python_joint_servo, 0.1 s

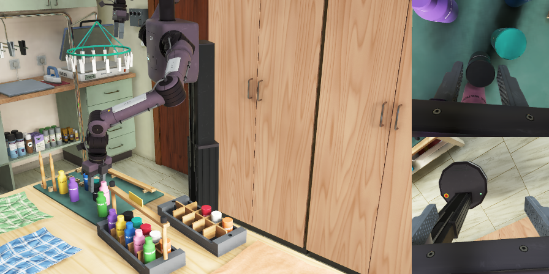R joints 46 142 13 140 -82 74 133, 223 -283 565, 12 6 -99, 2 -100 -6, 110. L joints 45 60 -68 81 -61 -10 -136, 470 349 68, 9 -15 -99, -85 -53 0, 43. Torso joints 924. Base. Camera 636 1920 827, -35 -87 -34, -93 37 0
right.servo_j([0.808, 2.481, 0.219, 2.444, -1.426, 1.285, 2.319])
right.gripper.move(0.110)
left.servo_j([0.784, 1.055, -1.190, 1.422, -1.062, -0.182, -2.379])
left.gripper.move(0.043)
torso.move(0.924)
base.move(0.000, 0.000, 0.000)

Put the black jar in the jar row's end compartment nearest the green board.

left.servo_j([0.784, 1.056, -1.191, 1.424, -1.061, -0.185, -2.378])
left.gripper.move(0.032)
